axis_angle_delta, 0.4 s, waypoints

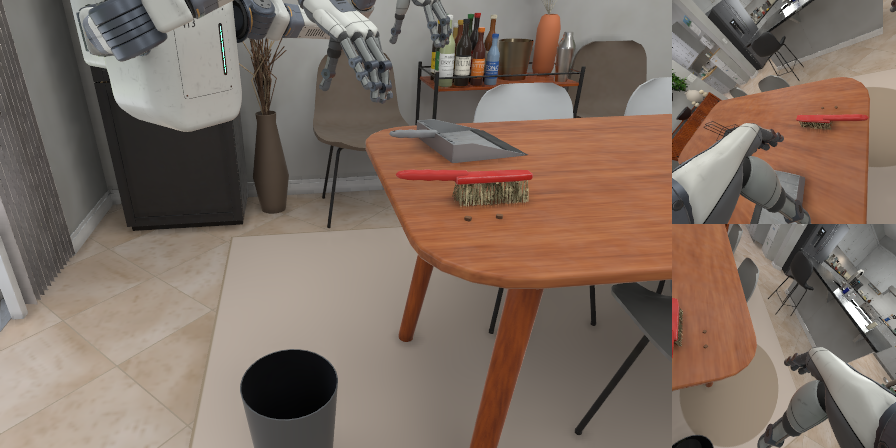R 542 -54 1034, 0 0 -100, 100 0 0, 96, tips 15 -12 123, 21 106 124, 4 106 125, -13 107 122, -28 104 102. L 407 344 1057, 0 0 -100, -100 0 0, 96, tips 15 12 123, 21 -106 124, 4 -106 125, -13 -107 122, -28 -104 102. Camera 1024 -675 1190, -58 68 -44, 77 64 -2

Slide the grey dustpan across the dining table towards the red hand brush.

right position: -1.2 -2.6 0.3; rotation: 0.00 0.02 -1.00 1.0
left position: -0.1 0.3 -0.5; rotation: 0.15 0.30 -0.94 1.6; gripper: 9.0; thumb: 0.0 -1.1 0.3; index: 0.0 0.6 0.2; middle: 0.0 0.5 0.0; ring: 0.0 0.5 0.0; little: 0.0 0.4 0.2
